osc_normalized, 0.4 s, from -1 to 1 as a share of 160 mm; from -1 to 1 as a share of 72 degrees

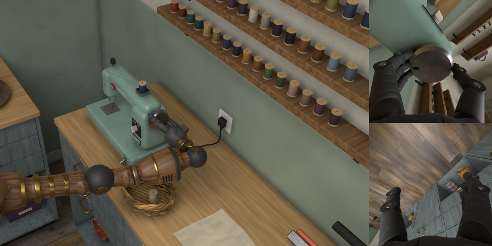R 700 -237 843, 0 0 -100, 0 100 0, 126, tips 0 -75 145, 23 74 147, 0 74 147, -23 74 147. L 505 756 1098, -71 70 -1, -49 -49 72, 84, tips 0 53 145, 23 -42 147, 0 -48 146, -23 -43 147. Camera 766 -542 2202, -10 76 -64, 98 17 5

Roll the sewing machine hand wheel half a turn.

[0.001, -0.002, 0.000, 0.000, 0.000, 0.000, -1.00, 0.000, 0.000, 0.000, 0.000, 0.000, 0.000, 0.000, 0.000, 0.000, 0.000, 0.000, 0.000, 0.008, -0.003, 0.001, 0.389, -0.379, 0.003, -0.10, 0.000, 0.000, 0.000, 0.000, 0.000, 0.000, 0.000, 0.000, 0.000, 0.000, 0.000, 0.000]
